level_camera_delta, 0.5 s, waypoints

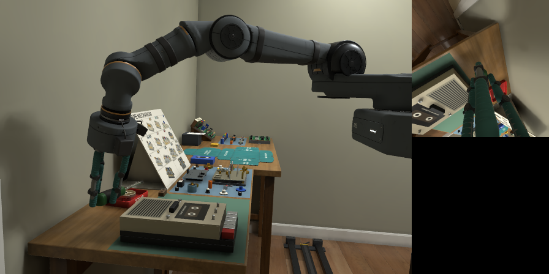R -239 251 777, -23 95 23, -97 -19 -18, 40. Base. Camera 350, 0 13 99, 100 -3 0

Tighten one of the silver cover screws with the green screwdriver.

R560438556528611534474 B500500500
